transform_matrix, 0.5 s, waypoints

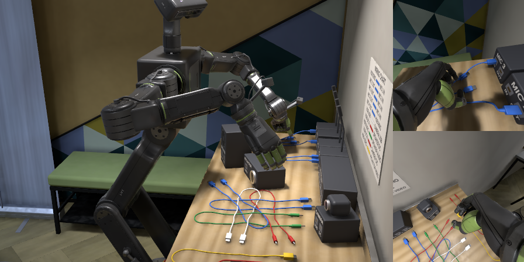R 416 -392 290, 29 46 -84, 60 -77 -22, 19, tips 15 30 125, 21 64 125, 4 64 125, -12 65 122, -27 67 109. L 451 451 47, 40 14 -91, 31 -95 -1, 16, tips 17 -25 106, 18 -68 108, 6 -44 74, -10 -41 66, -21 -39 59. Base. Camera 440 -1563 794, -20 92 -35, 98 21 0
right matrix: 0.749 0.596 0.288 0.416 0.440 -0.774 0.456 -0.392 0.495 -0.215 -0.842 0.290; gripper: 0.019; thumb: 0.015 0.030 0.125; index: 0.021 0.064 0.125; middle: 0.004 0.064 0.125; ring: -0.012 0.065 0.122; little: -0.027 0.067 0.109
left matrix: 0.863 0.312 0.397 0.451 0.279 -0.950 0.140 0.451 0.421 -0.010 -0.907 0.047; gripper: 0.016; thumb: 0.017 -0.025 0.106; index: 0.018 -0.068 0.108; middle: 0.006 -0.044 0.074; ring: -0.010 -0.041 0.066; little: -0.021 -0.039 0.059
base: 0.000 0.000 0.000

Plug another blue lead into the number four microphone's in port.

right matrix: 0.749 0.596 0.288 0.417 0.439 -0.773 0.457 -0.393 0.495 -0.216 -0.841 0.290; gripper: 0.020; little: -0.028 0.067 0.109
left matrix: 0.864 0.311 0.396 0.451 0.277 -0.950 0.140 0.450 0.420 -0.011 -0.908 0.043; ring: -0.010 -0.041 0.065
base: 0.000 0.000 -0.001
